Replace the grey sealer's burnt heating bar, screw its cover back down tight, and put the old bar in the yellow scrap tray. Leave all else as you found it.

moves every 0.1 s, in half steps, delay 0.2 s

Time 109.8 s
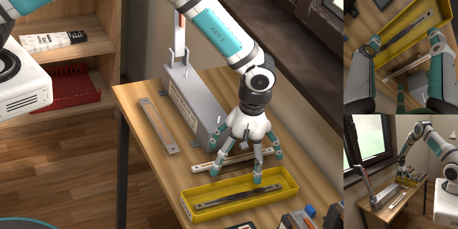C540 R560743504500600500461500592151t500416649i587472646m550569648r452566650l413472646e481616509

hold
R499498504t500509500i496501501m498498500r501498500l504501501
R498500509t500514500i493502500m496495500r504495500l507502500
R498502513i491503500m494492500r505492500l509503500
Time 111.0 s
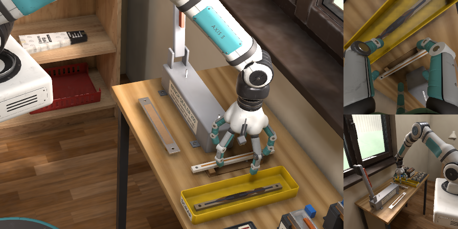C540 R560747513500600500461500592114t500432647i560481647m537552647r463552647l440481647e482618513

R498502513t500508500i489504500m493490500r507491500l511503500
R498502511t500508500i489504500m493490500r507490500l511504500
R498502509t500509500i489504500m493491500r507490500l511504500
R497500507t500509500i489504500m493491500r507490500l511504500
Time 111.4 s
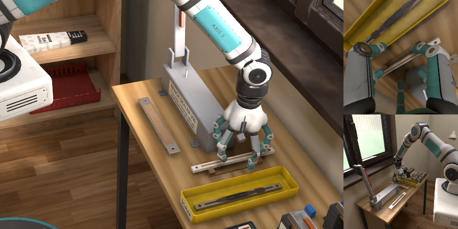C540 R560748516500600500461500592090t500441647i547485647m529540647r470541647l452484647e483618514

R499500504t500510500i489504500m493491500r507490500l511504500
R498500502t500510500i495502500m497495500r503495500l505502500
R498500502t500511500i495501500m497495500r503495500l505502500
R498498502t500511500i497501500l503501500
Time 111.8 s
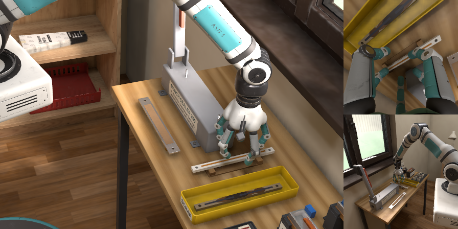C540 R560748517500600500461500592065t500453647i536489647m522530647r478530647l464489647e483619515

Rt500502499i497501499m498497499r502497499l503501499
Rt500504498i492503497m495493497r505494497l508502497
Rt500503500i499500500m500499500r501500500l501500500
Rt500502500i499500500m499499500r501499500l501500500
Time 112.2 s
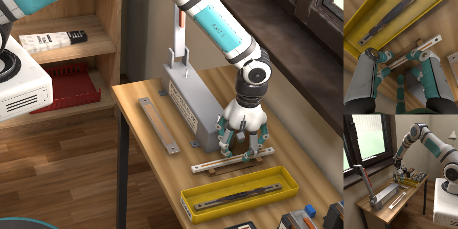C540 R560748518500600500461500592053t500461646i531490646m519526646r481526646l468490646e483619515

Rt500504499i496501499m498497499r503496499l504501499
R496500501t500501501i502499501m501502501r499502501l498499501
R496512501t500501500i500500501m501501500r499501500l500500501
R496522501t500501501i504499501m503504501r497504501l496499501
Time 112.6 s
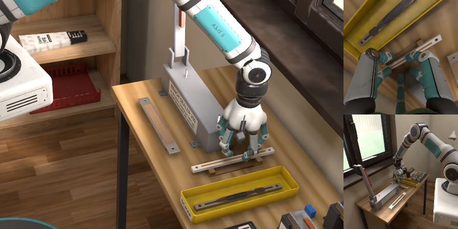C540 R560748518500600500461500592046t500465646i529491645m517524645r483524646l471491645e483619515

R496530499t500501500
R498532498
R498530500
R498522500500500500500t500502500i498501500m499498500r501498500l502501500
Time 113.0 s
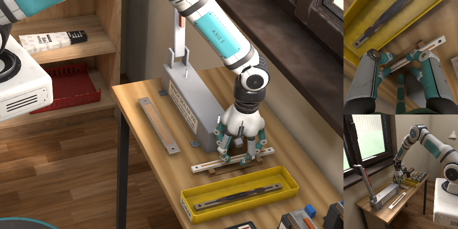C540 R560755518500600500461500592052t500466646i532490646m520527646r480527646l468490646e485622515

R498516500t500506500i494502500m497495500r503495500l506502500
R498510500t500509500i491503500m495493500r505493500l509503500
Rt500510500i489503500m493491500r507491500l511503500
Rt500511500i489503500m493491500r507491500l511504500
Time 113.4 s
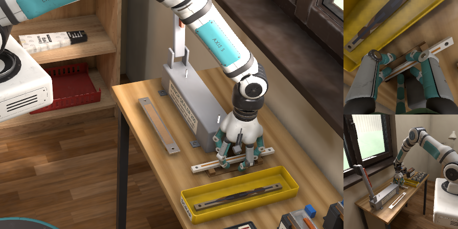C540 R560759518500600500461500592042t500471647i528491647m518524647r483524647l472491647e487625515

R498498500t500511500i488504500m500501500r500500499l512504500
Rt500505500i495503499m499497499r502497499l505503499
R496498503t500500498i496503496m496493496r504493496l505503496
R496498503t500501496i493504493m493488494r507488494l507504493
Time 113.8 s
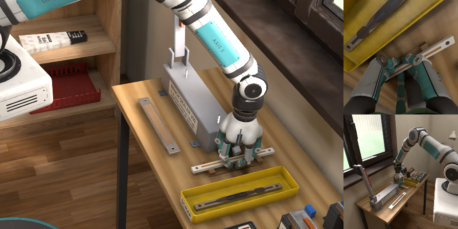C540 R560759518500600500461500592030t500484647i517492648m515522647r486522647l482492648e487625515

Rt500503496i492505493m492487493r508487493l509505493
Ri492506495m493489494l507506495
hold
Ri495506497
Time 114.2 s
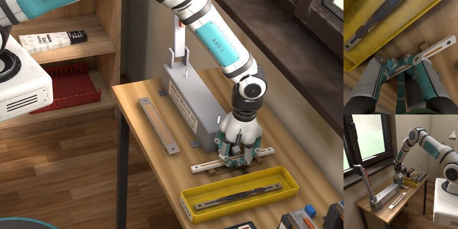C540 R560760518500600500461500592022t500485643i515490644m512518646r488518646l485490644e487625516

hold
hold
R498492500
R498484500i495507497
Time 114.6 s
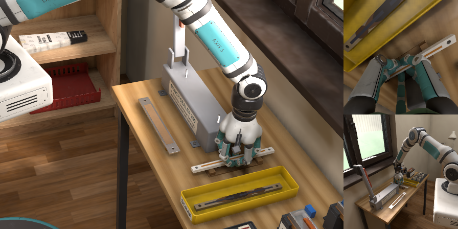C540 R560760518500600500461500592022t500486643i514490644m512518646r489518646l485490644e487625516

R498474500
R498464500
R498442500
R498420500
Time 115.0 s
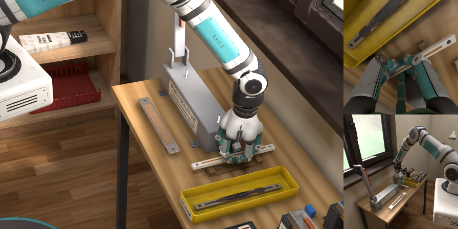C540 R560755518500600500461500592022t500486643i514490644m512518646r489518646l485490644e485622516

R495398507
R489392516500504500500
R480416534500526500500
R471448552502552500500
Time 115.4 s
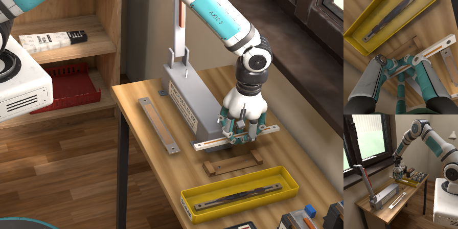C540 R559734520501600500462500593022t500486642i514490644m512518646r489518646l485490644e477610516

R468476565504570497500
R466492568504578497500
R464500568504582497500
R464502568506584497500
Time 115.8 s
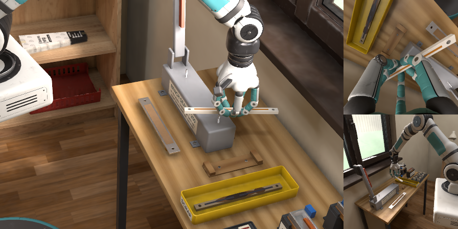C540 R552728533502600501510499600022t500486642i514490644m511518646r489518646l485490644e470604521

R464502568506584497500
R464502568506582499500
R464502568508582498500
R464504568508578498500
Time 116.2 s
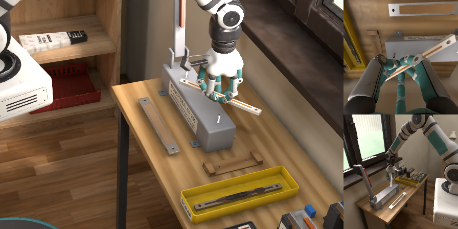C540 R545729548506600502566495575022t500486642i514490644m511518646r489518646l485490644e465601527

R469510561506556499500
R473520552504532499500
R484526532502514500500
R492526512
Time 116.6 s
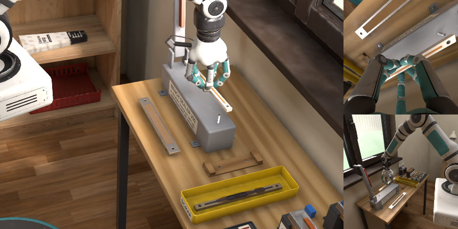C540 R538732562508600503591492540022t500486642i514490644m511518646r489518646l485490644e463600533

R498520500
R497514496
R499506496
R500502498
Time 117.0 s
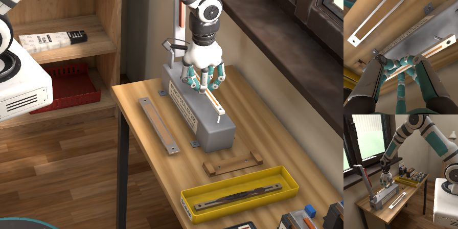C540 R537737564508600503592492538022t500486642i514490644m511518646r489518646l485490644e465602535

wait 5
R500498498
hold
R499498496
hold
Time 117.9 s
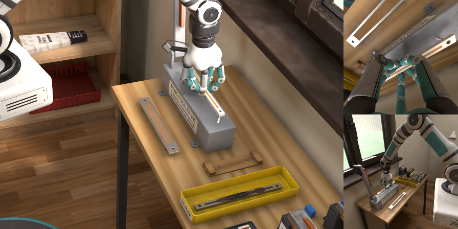C540 R537737564508600503592492538022t500486642i514490644m511518646r489518646l485490644e465603535

hold
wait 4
R500498500500502502500
R500500500
R500504498
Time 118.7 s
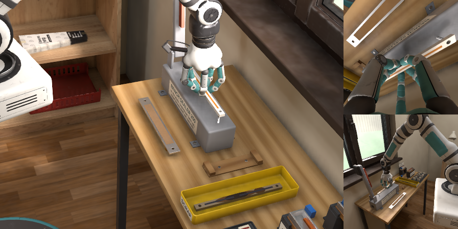C540 R537737564507600503592492538022t500486642i514490644m511518646r489518646l485490644e465603535

R498506498
R498506498
R498504498
R500504498
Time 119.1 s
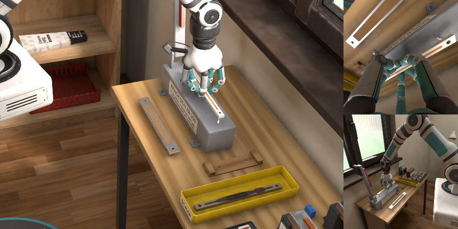C540 R537739564507600503592493537022t500486642i514490644m511518646r489518646l485490644e466603535

hold
hold
hold
hold
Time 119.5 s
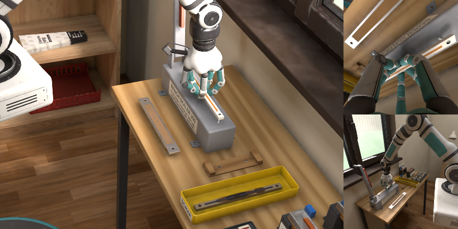C540 R537740563507600503592493537022t500486642i514490644m511518646r489518646l485490644e467604535

hold
R498504500
R498510500
R500510498
R500508498
R498508498
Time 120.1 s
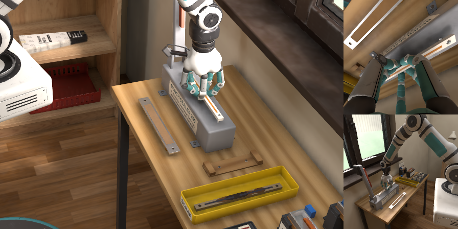C540 R537742564507600503592493537022t500486642i514490644m511518646r489518646l485490644e467605536

R498506498i495505497m495491495r505491495l505505497
R500504498t500496502i500503499m498495497r502495497l500504499
Rt500488503i509500501m504503499r496503499l491500501
Rt500483503i515498502m508508501r492508501l485498502
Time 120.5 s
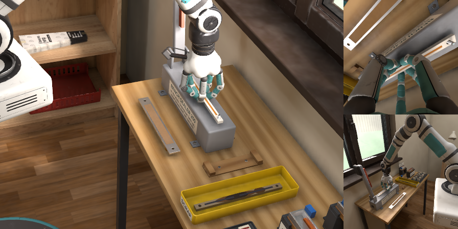C540 R537743564507600503592493537022t500485643i514490644m511518645r489518645l485490644e468606536

Rt500486503i516498503m508509502r492509502l484498503
Rt500492501i514500502r494507501l486500502
Ri507501501m502503501r497503501l494501501
Ri502502500r499501500l498501500
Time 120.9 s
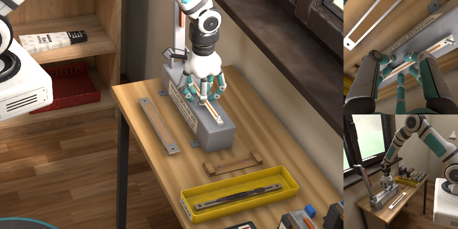C540 R537743564507600503592493537048t500469646i530488646m519526647r481526647l470488646e468606536

R498494498i499501500l501501500
R498488498i499501500
R500474498
R498462498t500498500i502500500m501502500r499502500l498499500
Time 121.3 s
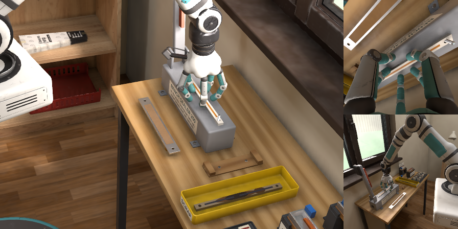C540 R537742564507600503592492537050t500467646i532489647m519527647r480527647l468490647e468605536

R487456494t500494500i505498500m503505500r497504500l495498500
R469460488500500502500t500491500i508497500m505507500r495507500l492497500
R436476474499498504500t500490500i510497500m506509500r494509500l490497500
R407496463497498507500t500489500i511497500m507509500r493509500l489497500
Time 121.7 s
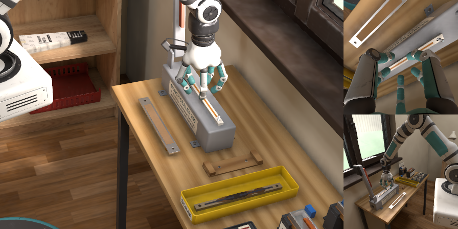C540 R534734562507600503592493537060t500462646i536488647m522530647r478530647l464488647e462600534

R394510457495498507500t500489500i511496500m507510500r493510500l489496500
R396520459496498509500t500490500i510497500m507509500r494509500l490497500
R421542468r496506500
R451560479i504499500
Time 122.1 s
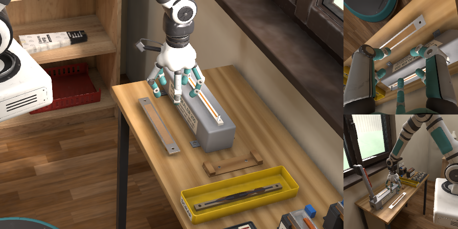C540 R513735554502600501592498539087t500448646i548484647m530541647r470541647l452484647e453593530

R478558490
R493542495t500502500i498500500m499498499r501498500l502500500
R498528498i496501499m498497499r502497499l504501499
R498516498t500506500i491503499m495493499r505492499l509503499
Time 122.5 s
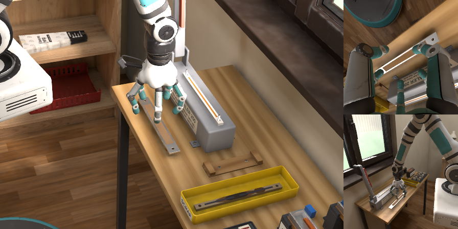C540 R506747551500600500592500539093t500446646i552483647m532544647r468544647l449483647e458596532

R500506498500500500500t500501500i499500500m499499500r500499500l501500500
hold
hold
hold
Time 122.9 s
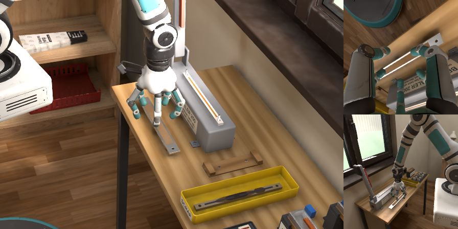C540 R506750551500600500592500539085t500449646i547484646m530541646r470541646l453484646e460598533

R498510500i501500500r500501500l499500500
R500524500
R500532500
R500532500
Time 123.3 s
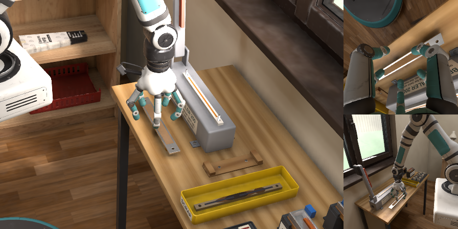C540 R506752551500600500592500539088t500448646i549484646m530542646r470542646l451484646e462599534

R498530498
R500526498t500502500i499501500m499499500r501499500l502501500
R500518498t500505500i495502500m497496500r503496500l505502500
R500512498t500508500i492503500m495493500r505493500l508503500
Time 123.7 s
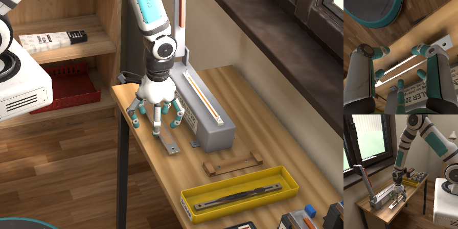C540 R506759551500600500592500539087t500448646i549484646m530541646r470542646l451484646e467604535

Rt500510500i490503500m494491500r506491500l510503500
R500500500t500511500i489503500m493491500r507490500l511503500
Rt500511500i489503500m493491500r507491500l511503500
R502498500t500501499i497501499m498498499r502498499l503501499
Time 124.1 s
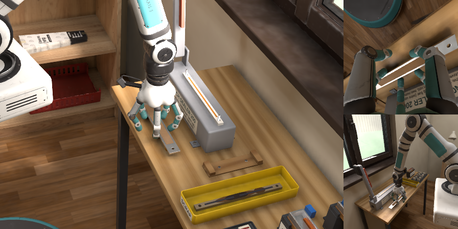C540 R506761551500600500592500539066t500459646i539487647m524533647r476533647l461487647e468605536

R502498500t500501498i495503497m497495497r503495497l505503497
R502500500t500503498i492504496m495492496r505492496l508505496
hold
Rt500506499i492505498m494490497r506490497l509505498
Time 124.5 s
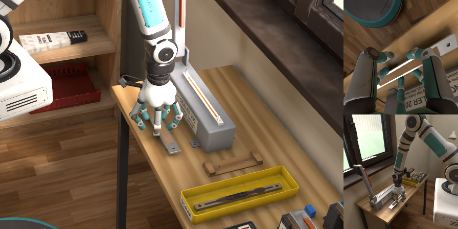C540 R507761551500600500592500539057t500465645i532486645m521531645r479531645l468487645e468605536

Rl507505498
hold
Ri495506498
hold
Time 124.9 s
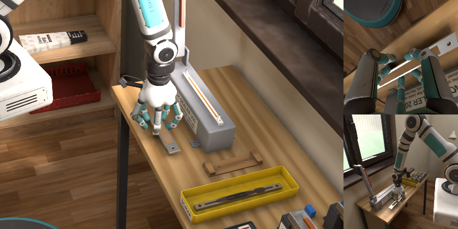C540 R507761551500600500592500539051t500470644i530486645m520529645r481529645l471486645e468605536

R500496500
R500492498
R500486498
R498476498
R498466500
R500444498
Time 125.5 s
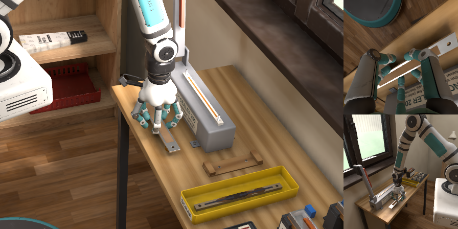C540 R507759551500600500592500539051t500470644i529486644m520529645r481529645l471486645e466604535

R502420498
R504398501
R511390504
R535412514
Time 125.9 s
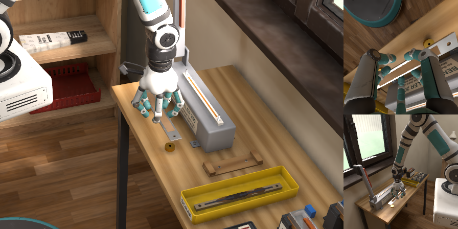C540 R507745551500600500592500539051t500470644i529486644m519529645r481529645l471485645e455594531

R563444522
R592478533500502502500
R605502539502502500500
R592518535
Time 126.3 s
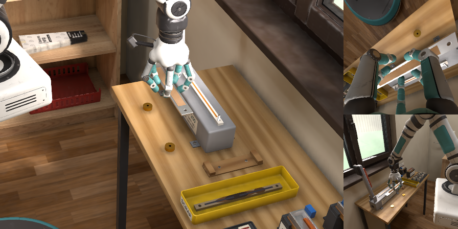C540 R520729557500600500592500539051t500470644i529486644m519529645r481529645l471485645e454593530

R568524524
R537528511
R513528504
R502520500
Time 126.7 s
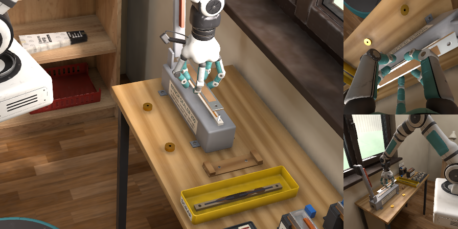C540 R535733563500600501592500538051t500470644i529486644m519529645r481529645l471485645e465603535

R498512498
R498506498
R498504498
hold
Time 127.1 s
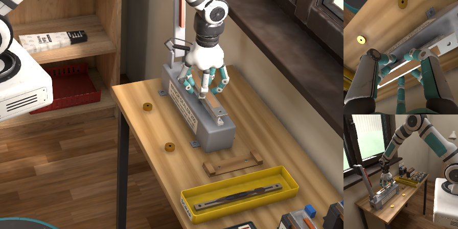C540 R536737563500600501592499538051t500470644i529486644m519529645r481529645l471485645e467604535

hold
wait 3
R500498500
R502500500500498502500
hold
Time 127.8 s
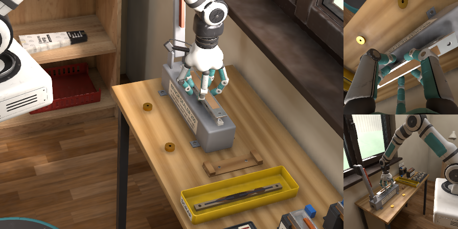C540 R536738563501600501592499538051t500470644i529486644m519529645r481529645l471485645e467605536

R500504498
R498504498
R498506498
R500506498
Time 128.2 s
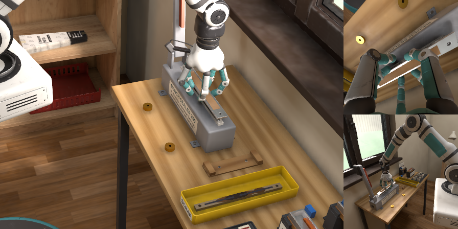C540 R536739563500600501592500539051t500470644i529486644m519529645r481529645l471485644e468605536

R500504498
hold
hold
hold
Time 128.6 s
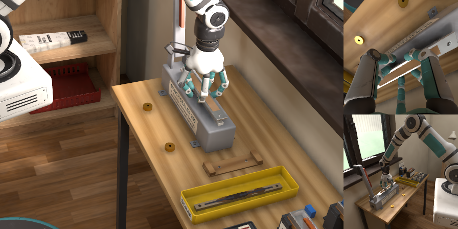C540 R536740563500600501592500539051t500470644i529486644m519529645r481529645l472485644e469606536

hold
R500500500
R500504500
R498508498
R498508498
R498508498t500499500i496505498l504505498
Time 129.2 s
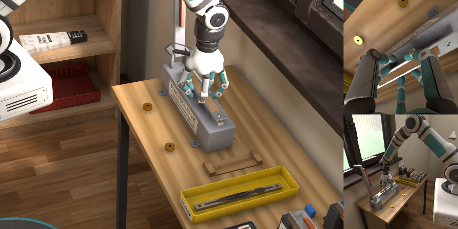C540 R536741563500600501592500539051t500470644i529486644m519529645r481529645l472485644e469607536

R500506498t500495501i501503500m499497499r500497499l499503500
Rt500487503i511500502m505505501r494505501l489500502
Rt500482502i517498502m510510501r490511501l482498502
Ri517498501m510511501r490511501l482498501
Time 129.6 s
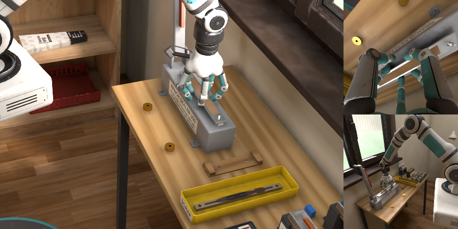C540 R537743563499600501592500539056t500464645i531485645m520531645r480530645l470485645e470608536

Ri514499501l485499501
Ri506500500m503504500r497503500l493501500
Ri501501500r499501500l499501500
R498494498
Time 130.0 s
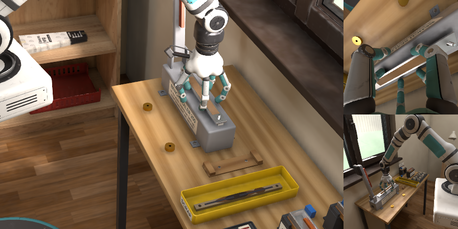C540 R537743563500600501592500539084t500450646i549484647m530541646r471540646l451484647e470608536

R498486498
R498472500
R496460501
R486458503m500499500
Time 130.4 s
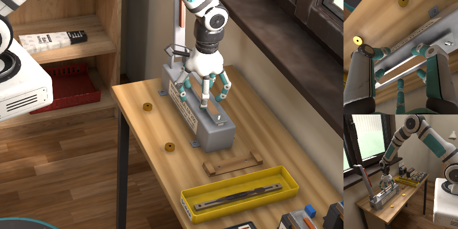C540 R536740563500600501592500539084t500450646i548484646m530541646r470541646l452484646e469606536

R471464506t500501500i499500500m499499500r501499500l501501500
R447476512500492500500t500505500i495501500m497496500r503496500l505502500
R426488518502478498500t500508500i492503500m495494500r505493500l508503500
R421494521502448498500t500510500i490503500m494492500r506491500l510503500
